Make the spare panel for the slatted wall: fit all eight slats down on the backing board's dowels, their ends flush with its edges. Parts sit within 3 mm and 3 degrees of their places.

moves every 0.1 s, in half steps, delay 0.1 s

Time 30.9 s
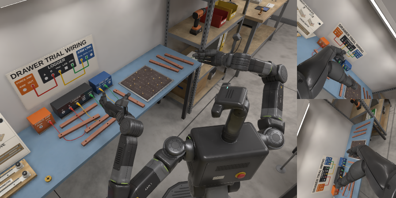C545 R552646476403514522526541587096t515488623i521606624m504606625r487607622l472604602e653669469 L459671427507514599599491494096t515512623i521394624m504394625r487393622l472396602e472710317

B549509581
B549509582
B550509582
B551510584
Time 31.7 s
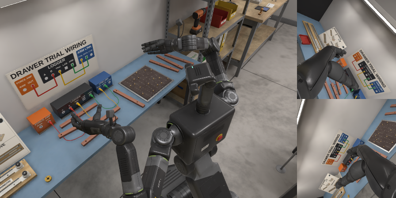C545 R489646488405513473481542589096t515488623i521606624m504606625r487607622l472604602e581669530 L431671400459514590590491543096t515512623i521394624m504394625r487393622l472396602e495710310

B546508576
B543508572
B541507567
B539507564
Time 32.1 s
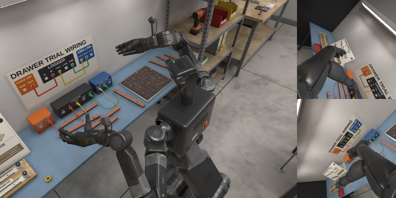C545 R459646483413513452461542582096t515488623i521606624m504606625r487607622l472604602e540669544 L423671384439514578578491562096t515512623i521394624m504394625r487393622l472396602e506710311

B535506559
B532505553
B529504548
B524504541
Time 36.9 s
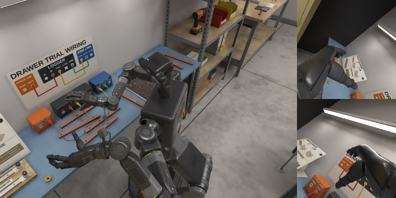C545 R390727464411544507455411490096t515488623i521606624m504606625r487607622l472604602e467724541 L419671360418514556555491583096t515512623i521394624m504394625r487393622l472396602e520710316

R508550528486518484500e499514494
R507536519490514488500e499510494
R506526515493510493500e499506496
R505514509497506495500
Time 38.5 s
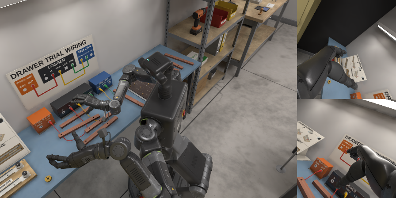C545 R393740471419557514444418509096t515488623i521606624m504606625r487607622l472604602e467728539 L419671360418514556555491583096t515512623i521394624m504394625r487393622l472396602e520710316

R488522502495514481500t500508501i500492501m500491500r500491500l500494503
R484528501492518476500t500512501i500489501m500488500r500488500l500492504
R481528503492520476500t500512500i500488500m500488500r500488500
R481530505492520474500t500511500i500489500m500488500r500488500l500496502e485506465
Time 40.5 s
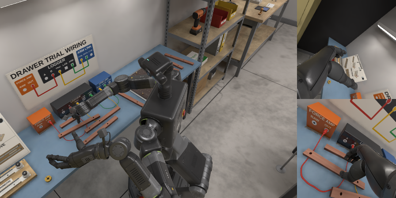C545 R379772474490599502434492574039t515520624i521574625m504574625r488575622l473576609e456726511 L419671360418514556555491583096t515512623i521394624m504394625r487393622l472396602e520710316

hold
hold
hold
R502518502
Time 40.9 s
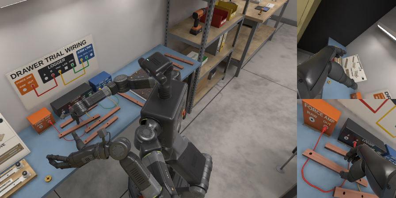C545 R378775474495600496438500578039t515520624i521574625m504574625r488575622l473576609e455725510 L419671360418514556555491583096t515512623i521394624m504394625r487393622l472396602e520710316

R504540501500498500500
R504552501
R504548503
R502540502
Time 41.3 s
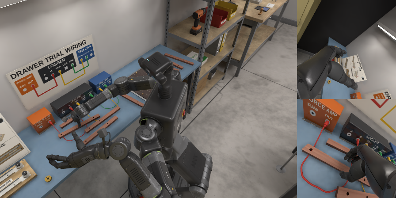C545 R378783474495600496437500578039t515520624i521574625m504574625r488575622l473576609e456729509 L419671360418514556555491583096t515512623i521394624m504394625r487393622l472396602e520710316

R500528500
R500514500
hold
hold
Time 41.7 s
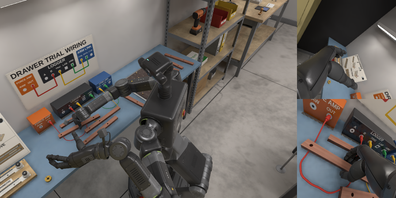C545 R378788474495600496437500578039t515520624i521574625m504574625r488575622l473576609e457732508 L419671360418514556555491583096t515512623i521394624m504394625r487393622l472396602e520710316

Rt500503500i500497500m500498500r500497500l500497500
Rt500505500i500495500m500495500r500495500l500495500
Rt500505500i500495500r500495500l500495500
Rt500504500i500495500m500495500r500495500l500495500
Rt500504500i500495500m500495500r500495500l500495500
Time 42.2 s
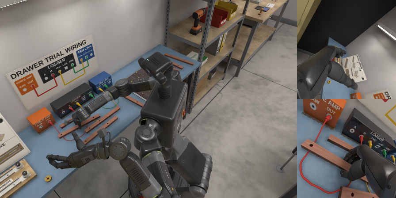C545 R378788474495600496437500578030t515525624i521569625m504569625r488570622l472571609e457732508 L419671360418514556555491583096t515512623i521394624m504394625r487393622l472396602e520710316

Rt500504500i500495500m500495500r500495500l500495500
Rt500504500i500495500m500495500r500495500l500495500
Rt500504499i500498499m500500499r500495500l500495500
Rt501513497i500495498m500499499r500498499l500497500
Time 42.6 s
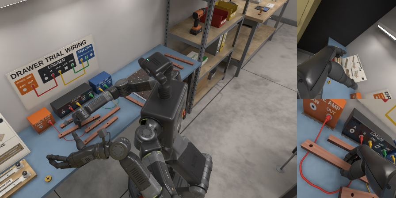C545 R378788474495600496437500578024t515526625i521565626m504565626r488565622l472565609e457732508 L419671360418514556555491583096t515512623i521394624m504394625r487393622l472396602e520710316

Rt502521493i500491497m500497498r500497499
R502498502t502522493m500495498r500496499
R500484502i499488496m500494498r500497499l500499500
R500468502t501520494i499487496r501496499
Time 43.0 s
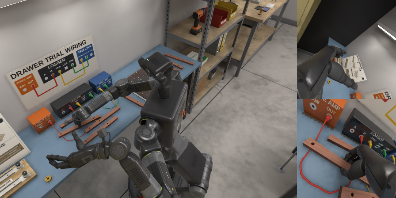C545 R378788474495600496437500578022t516529624i521566625m504565625r487564622l472563609e457732508 L419671360418514556555491583096t515512623i521394624m504394625r487393622l472396602e520710316

R500458502t500519494
R502458502t500520494
R500470502
hold
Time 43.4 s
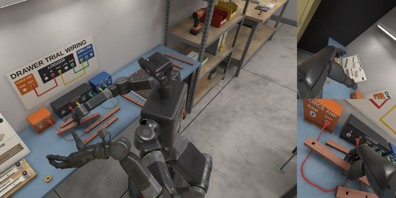C545 R378780474494600496437500578022t516528624i521565625m504565625r488564622l472562609e456729509 L419671360418514556555491583096t515512623i521394624m504394625r487393622l472396602e520710316

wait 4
R502500502
Rt499520494r500497499
hold
hold
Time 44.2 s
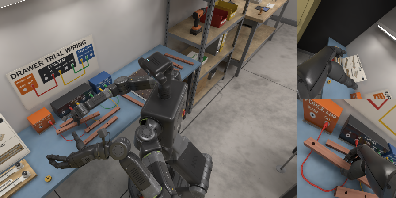C545 R378780474495600496437500578022t516528624i521565625m504565625r488564622l472562609e456728510 L419671360418514556555491583096t515512623i521394624m504394625r487393622l472396602e520710316

R517476519500506500500e498480524
R534456538500514500500e500462549
R551452561500522500500e507466568
R565464571498524500500e518486576
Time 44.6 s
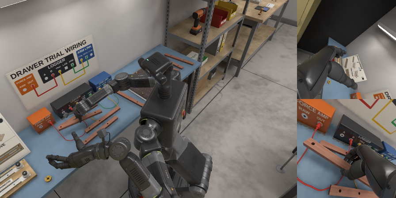C545 R383774478494600496442499582022t516528624i521565625m504565625r488564622l472562609e456725515 L419671360418514556555491583096t515512623i521394624m504394625r487393622l472396602e520710316

R574480581498526498500e527502581
R574490583500526498500e530496578
R574500583500526498500e530476578
R574500583500526500500t498520494e532454576
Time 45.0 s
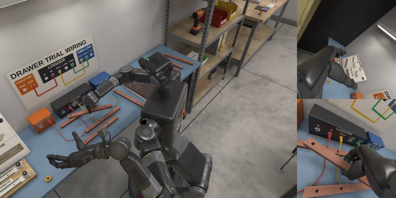C545 R398771494493600497458500591022t516528624i521565625m504565625r488564622l472562609e461723532 L419671360418514556555491583096t515512623i521394624m504394625r487393622l472396602e520710316

R578502583500526498500e537442575
R576500583500526498500e538438567
R576502583500526498500e541436561
R576502583500526498500e547448558
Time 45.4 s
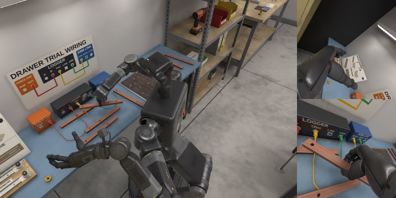C545 R414771511492600498476500597022t515528624i521565625m504565625r487564622l472562609e469713548 L419671360418514556555491583096t515512623i521394624m504394625r487393622l472396602e520710316

R576502583500526498500e555472560
R574502583500526498500e561492559
R575502585500526498500e566500555
R574500583500524498500e576500557
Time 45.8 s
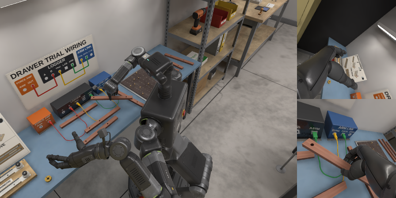C545 R430772528492600500494500600022t515528624i521565625m504565625r487564622l472562609e481706560 L419671360418514556555491583096t515512623i521394624m504394625r487393622l472396602e520710316

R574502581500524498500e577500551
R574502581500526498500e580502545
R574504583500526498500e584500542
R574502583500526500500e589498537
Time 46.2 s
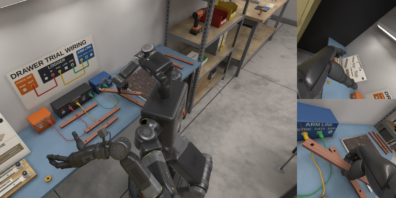C545 R446772545493600501512500599022t515528624i521565625m504565625r487564622l472562609e497706571 L419671360418514556555491583096t515512623i521394624m504394625r487393622l472396602e520710316

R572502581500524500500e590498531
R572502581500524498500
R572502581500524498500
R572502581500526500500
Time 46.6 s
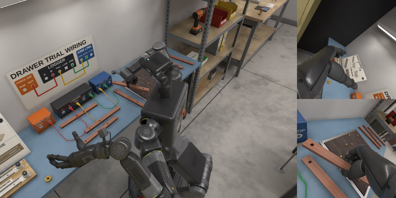C545 R462773562494600502530500595022t515528624i521565625m504565625r487564622l472562609e517706578 L419671360418514556555491583096t515512623i521394624m504394625r487393622l472396602e520710316

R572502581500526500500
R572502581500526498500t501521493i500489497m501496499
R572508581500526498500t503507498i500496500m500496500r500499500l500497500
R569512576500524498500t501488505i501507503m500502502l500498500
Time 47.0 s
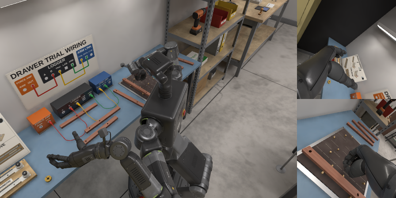C545 R478773579494600503547500588000t514546619i521555622m504560623r488561621l472562609e537707580 L419670360418514556555491583096t515512623i521394624m504394625r487393622l472396602e520710316

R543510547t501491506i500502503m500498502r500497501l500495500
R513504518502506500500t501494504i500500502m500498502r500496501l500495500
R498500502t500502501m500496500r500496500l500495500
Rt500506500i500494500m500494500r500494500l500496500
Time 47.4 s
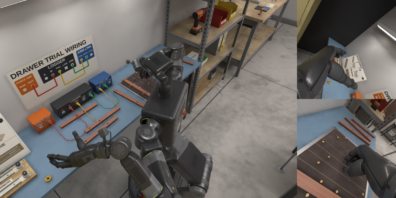C545 R485775587494600504555500583006t515537625i521557626m504558626r488558622l472556609e547707579 L419670360418514556555491583096t515512623i521394624m504394625r487393622l472396602e520710316

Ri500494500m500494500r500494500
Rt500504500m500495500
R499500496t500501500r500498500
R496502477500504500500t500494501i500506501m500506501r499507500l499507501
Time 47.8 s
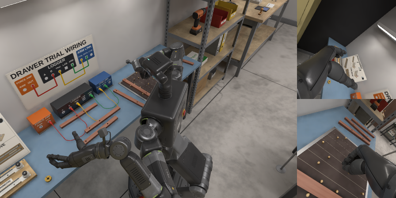C545 R485775587494600504555500583000t515541625i521553626m504552626r488552622l472553609e547707579 L419671360418514556555491583096t515512623i521394624m504394625r487393622l472396602e520710316

R490504460500506500500t500484500i500515500m500512500r499518501l499516501
R488506451500506500500t500480499i500519500m500516499r500522501l500519500
R490506450500506500500i500516499m500517499r501515499l501512499
R490504450498508500500t500491499i500509499r501507499l501508499
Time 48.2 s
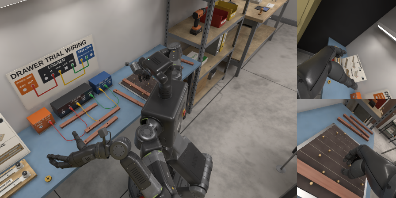C545 R484776579494600505558500581026t515526625i521568626m504565625r487570623l471570610e543708579 L419671360418514556555491583096t515512623i521394624m504394625r487393622l472396602e520710316

R490504450498508500500r500502499l501505500
R490504452500506500500
R490504452500506500500
R489504454498506500500
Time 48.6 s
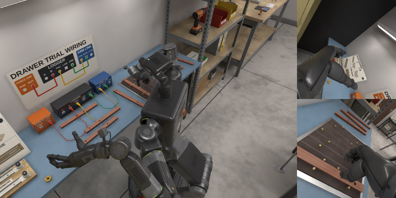C545 R482777568494600505562500578039t515520624i521573626m504574625r488574622l473576610e535709580 L419671360418514556555491583096t515512623i521394624m504394625r487393622l472396602e520710316

R492504460498506500500e466500499
R495502479
hold
hold
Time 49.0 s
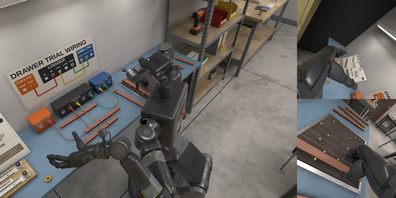C545 R481778561494600505565500576039t515520624i521573626m504574625r487574622l473576610e529710580 L419671360418514556555491583096t515512623i521394624m504394625r487393622l472396602e520710316

hold
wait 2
R496500501
hold
hold
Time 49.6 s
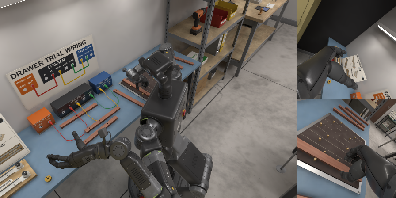C545 R481778561494600504565500576039t515520624i521573626m504574625r487574622l473576610e529710580 L419671360418514556555491583096t515512623i521394624m504394625r487393622l472396602e520710316

hold
R500518500
R500534500
R500538502500500498500
R500530502
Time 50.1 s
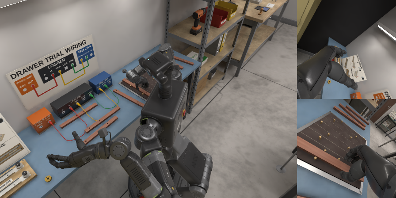C545 R481781561495600504565500576039t515520624i521574626m504574625r487574622l473576610e528711580 L419671360418514556555491583096t515512623i521394624m504394625r487393622l472396602e520710316

R500516502
hold
hold
Rt500504500i500497500m500498500r500497500l500499500
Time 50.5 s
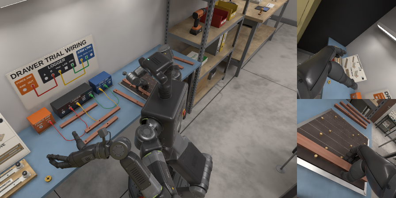C545 R481786562495600505565500576039t515520624i521574626m504574625r487574622l473576610e527712579 L419671360418514556555491583096t515512623i521394624m504394625r487393622l472396602e520710316

Rt500506500i500495500m500495500r500495500l500497500
Ri500495500r500495500
Rt500504500i500494500m500495500r500495500l500497500
Rt500504500i500494500m500495500r500495500l500497500
Ri500494500m500495500r500495500l500496500
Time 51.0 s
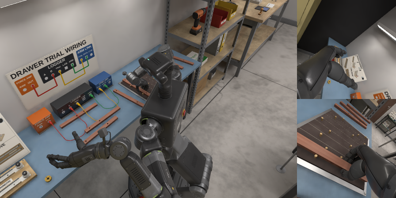C545 R481785562495600505565500576028t515526624i521568626m504569625r487569622l473574610e527712579 L419671360418514556555491583096t515512623i521394624m504394625r487393622l472396602e520710316

Rt500499500i500499500m500495500r500495500l500496500
Rt500502500i500498500m499500500r500494500l500494500
Rt501511497i500494498m500500499r500499500l500492500
Rt502519495i500490497m500498499r500498499
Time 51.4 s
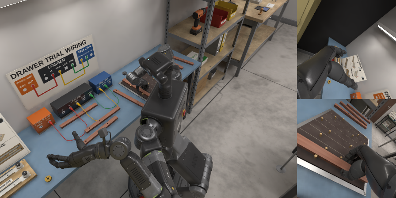C545 R481785562495600505565500576025t515525625i521565626m504565626r487564622l472568610e527712579 L419671360418514556555491583096t515512623i521394624m504394625r487393622l472396602e520710316

R498498500t502524492i499488496m501495498r500496499
R498490500t502522493i499488496r501496499
R498478500i499487496m500495498l500499500
R498470502r501495498
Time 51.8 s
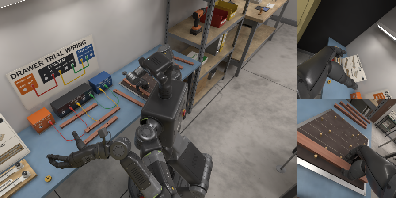C545 R481785561495600505565500576022t515528624i521565626m504565625r487564622l472562610e527712579 L419671360418514556555491583096t515512623i521394624m504394625r487393622l472396602e520710316

R498468502
R498480500r500496499
R498492500
hold
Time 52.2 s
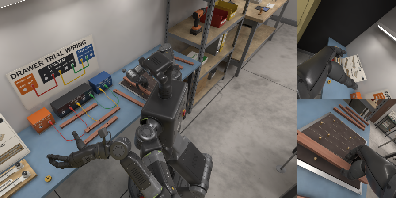C545 R481779561495600504565500576022t516528624i521565626m504564625r488563622l472561610e528711580 L419671360418514556555491583096t515512623i521394624m504394625r487393622l472396602e520710316

hold
R520492526502498500500
R542484551t500521494
R561484573504498503500
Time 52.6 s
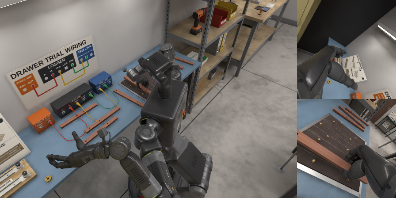C545 R484778565495600505564499577022t516528624i521565626m504564625r487563622l472561610e531710580 L419671360418514556555491583096t515512623i521394624m504394625r487393622l472396602e520710316

R566490580504496503500
R566500580504496503500
R557510572504498501500
R546516556
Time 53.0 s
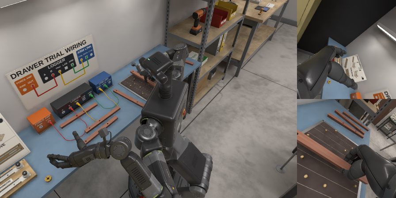C545 R498777581493600507563499578022t516528624i520565626m504564625r487563622l472561610e554708577 L419670360418514556555491583096t515512623i521394624m504394625r487393622l472396602e520710316

R530518537502498500500
R515510519t499521493
R503502507
hold
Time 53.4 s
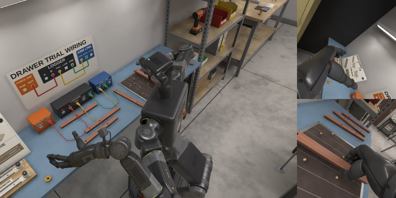C545 R504780588493599508562498579022t516528624i520565626m504565625r487563622l472561610e563707575 L419670360418514556555491583096t515512623i521394624m504394625r487393622l472396602e520710316

hold
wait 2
R498498498
hold
hold
